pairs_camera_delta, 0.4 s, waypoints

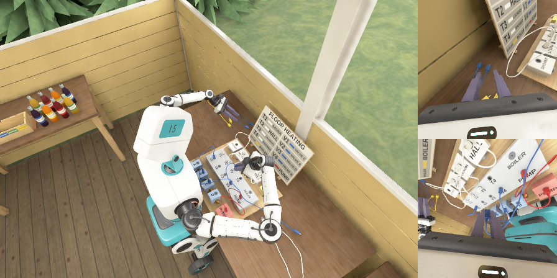R 156 156 1328, -41 20 89, -47 79 -39, 15. L 193 -154 1711, 77 56 31, -34 77 -54, 35. Base. Camera 1383, -8 -59 -80

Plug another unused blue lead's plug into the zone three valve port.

R: position x=-48 y=+27 z=+101 rotation rx=-3.6 ry=-3.2 rz=+6.3 grip=-15 | L: position x=+0 y=+0 z=+0 | base forward=+0 left=+0 turn_left=+0.0
